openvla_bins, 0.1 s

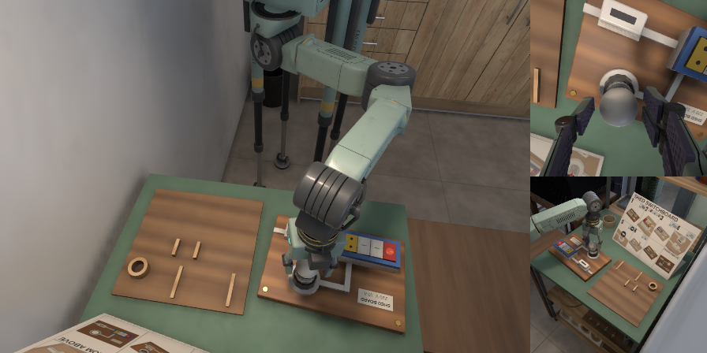R 82 170 604, 1 60 80, 100 -8 5, 60. Base. Camera 1476, -1 -60 -80

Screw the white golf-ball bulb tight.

128 123 121 128 128 128 126 128 128 128
